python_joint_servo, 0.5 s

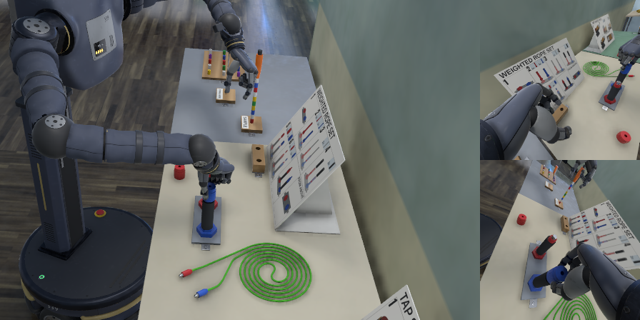R joints 71 48 -80 80 111 -65 -63, 557 -209 157, -1 -1 -100, 8 100 -1, 16, tips 14 24 124, 15 67 125, 7 44 64, -10 41 57, -21 40 52. L joints 84 72 -95 123 71 -38 58, 481 181 243, -8 -47 -88, -98 17 -1, 32, tips 14 -14 124, 15 -79 126, 6 -43 74, -10 -40 66, -22 -39 60. Torso joints 723. Base. Camera 929 -1209 1024, -23 78 -58, 93 34 9
right.servo_j([1.237, 0.838, -1.392, 1.399, 1.933, -1.128, -1.101])
right.gripper.move(0.016)
right.move_thumb(0.014, 0.024, 0.124)
right.move_index(0.015, 0.067, 0.125)
right.move_middle(0.007, 0.044, 0.064)
right.move_ring(-0.010, 0.041, 0.057)
right.move_little(-0.021, 0.040, 0.052)
left.servo_j([1.474, 1.255, -1.654, 2.153, 1.245, -0.665, 1.009])
left.gripper.move(0.032)
left.move_thumb(0.014, -0.014, 0.124)
left.move_index(0.015, -0.079, 0.126)
left.move_middle(0.006, -0.043, 0.074)
left.move_ring(-0.010, -0.040, 0.066)
left.move_little(-0.022, -0.039, 0.060)
torso.move(0.723)
base.move(0.000, 0.000, 0.000)

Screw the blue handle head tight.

right.servo_j([1.220, 0.994, -1.457, 1.779, 1.263, -0.799, 0.142])
right.gripper.move(0.002)
right.move_thumb(0.017, 0.040, 0.120)
right.move_index(0.017, 0.049, 0.119)
right.move_middle(0.007, 0.045, 0.062)
right.move_ring(-0.011, 0.042, 0.056)
right.move_little(-0.021, 0.041, 0.051)
left.servo_j([1.474, 1.255, -1.654, 2.155, 1.240, -0.667, 1.014])
left.move_thumb(0.015, -0.014, 0.124)
left.move_ring(-0.010, -0.041, 0.066)
left.move_little(-0.021, -0.039, 0.060)
